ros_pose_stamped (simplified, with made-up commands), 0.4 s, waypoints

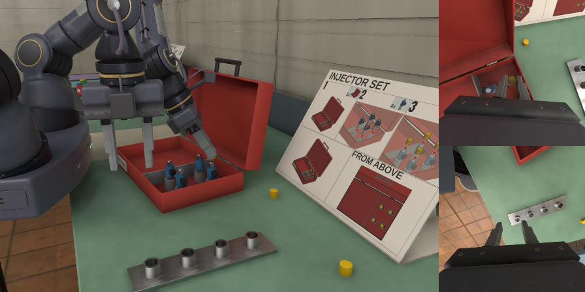R 312 -311 182, 1 0 -100, 100 0 1, 42. L 467 -77 104, 50 -5 -87, -10 -100 0, 18. Base. Camera 364 -840 382, 15 93 -33, 99 -17 -1
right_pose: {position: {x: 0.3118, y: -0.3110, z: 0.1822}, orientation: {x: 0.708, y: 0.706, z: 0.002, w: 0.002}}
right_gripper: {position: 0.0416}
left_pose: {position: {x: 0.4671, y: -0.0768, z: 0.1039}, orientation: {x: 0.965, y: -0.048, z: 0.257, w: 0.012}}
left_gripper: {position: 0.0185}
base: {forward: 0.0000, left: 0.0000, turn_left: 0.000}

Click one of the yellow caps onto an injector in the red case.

right_pose: {position: {x: 0.3119, y: -0.3099, z: 0.1824}, orientation: {x: 0.708, y: 0.706, z: 0.002, w: 0.002}}
left_pose: {position: {x: 0.4672, y: -0.0746, z: 0.1026}, orientation: {x: 0.965, y: -0.047, z: 0.257, w: 0.012}}
left_gripper: {position: 0.0099}
base: {forward: -0.0001, left: -0.0001, turn_left: 0.000}
